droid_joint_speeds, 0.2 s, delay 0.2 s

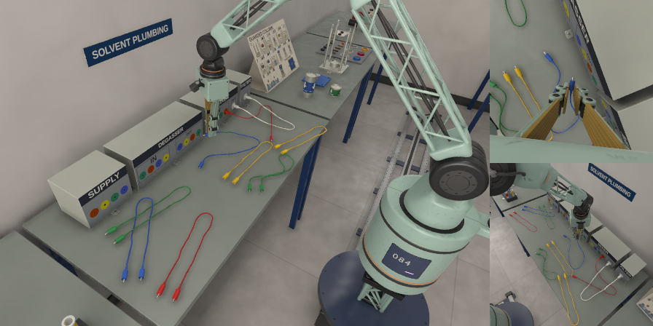R joints 85 39 94 2 45 -54, 112 -822 918, 2 -3 -100, -53 -85 1, 12. Torso joints 41. Camera 959 -192 1651, -67 -37 -65, -52 85 5

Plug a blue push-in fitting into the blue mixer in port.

[0.20, -0.01, 0.01, -0.01, 0.01, 1.11, 1.00, 0.000]
